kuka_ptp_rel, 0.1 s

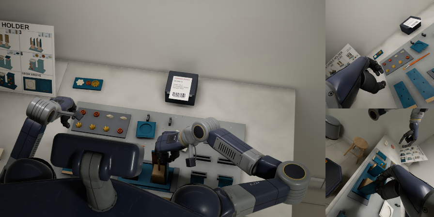R joints 51 79 -102 103 103 -50 -48, 403 -77 162, 3 4 -100, 1 100 4, 0, tips 16 38 124, 25 53 125, 9 53 125, -9 40 59, -21 38 54. L joints 64 42 -59 118 35 -96 19, 460 272 225, 0 -1 -100, -100 0 0, 22, tips 15 -28 125, 23 -65 125, 6 -65 125, -10 -40 67, -21 -39 60. Torso joints 639. Base. Camera -419 -241 1621, 57 12 -81, 18 -98 -2

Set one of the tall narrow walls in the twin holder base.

R: PTP_REL {A1 -0.07, A2 -0.07, A3 -0.05, A4 -0.06, A5 -0.08, A6 0.05, A7 0.01}
R: GRIP(0.0)
L: GRIP(21.9)
